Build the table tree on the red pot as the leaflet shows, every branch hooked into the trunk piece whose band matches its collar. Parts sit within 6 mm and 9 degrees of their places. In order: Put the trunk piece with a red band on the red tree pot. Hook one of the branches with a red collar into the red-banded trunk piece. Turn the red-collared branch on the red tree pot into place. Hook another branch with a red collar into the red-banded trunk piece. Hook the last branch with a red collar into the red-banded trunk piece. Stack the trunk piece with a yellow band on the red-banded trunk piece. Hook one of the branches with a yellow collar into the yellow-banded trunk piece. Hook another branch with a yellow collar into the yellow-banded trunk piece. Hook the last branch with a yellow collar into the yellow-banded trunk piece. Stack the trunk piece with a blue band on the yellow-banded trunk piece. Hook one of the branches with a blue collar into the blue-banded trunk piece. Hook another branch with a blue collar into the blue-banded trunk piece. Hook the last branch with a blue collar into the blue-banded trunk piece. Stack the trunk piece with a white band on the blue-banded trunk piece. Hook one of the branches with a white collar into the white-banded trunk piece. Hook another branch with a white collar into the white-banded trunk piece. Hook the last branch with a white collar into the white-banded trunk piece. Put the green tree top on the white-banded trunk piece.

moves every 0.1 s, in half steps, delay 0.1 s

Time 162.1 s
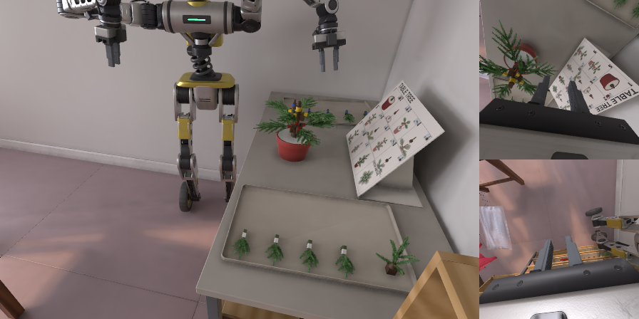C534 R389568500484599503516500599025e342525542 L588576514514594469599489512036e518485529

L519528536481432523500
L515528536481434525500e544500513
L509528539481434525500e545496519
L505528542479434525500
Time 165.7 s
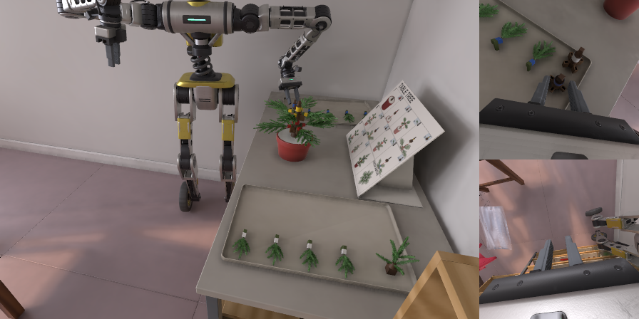C534 R389568500484599503516500599025e342525542 L572637577520574436405500470036e587539577

L504514487
L501506494
L500502498
hold
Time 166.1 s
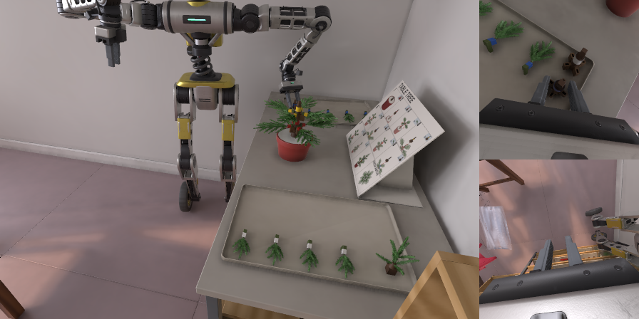C534 R389568500484599503516500599025e342525542 L572639575520575436404500471036e587539577

L500500500500500500464
hold
hold
hold
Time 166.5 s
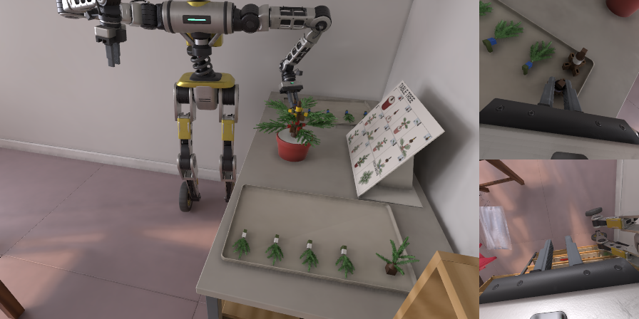C534 R389568500484599503516500599025e342525542 L572639575520575436404500471017e587539577

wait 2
L500480500
L504454498500502500500
L517428488502508500500e492430453
L533410476504514499500e479408432
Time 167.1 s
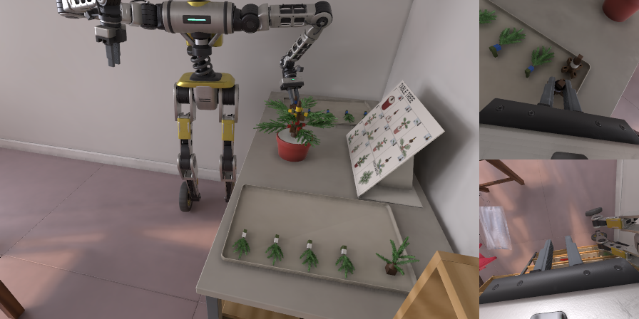C534 R389568500483599503516500599025e342525542 L574630574518575436404501473017e586530573

L549408459504522501500e466396424
L564416446504526501500
L573426436506528499500
L574434430506528499500
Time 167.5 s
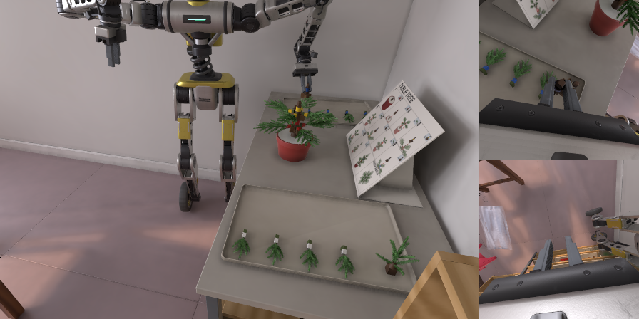C534 R389568500483599503516500599025e342525542 L586611563506578437400501491017e577509557

L573442422504528499500
L570448415502530500500
L559452406502532502500
L544454398502534502500
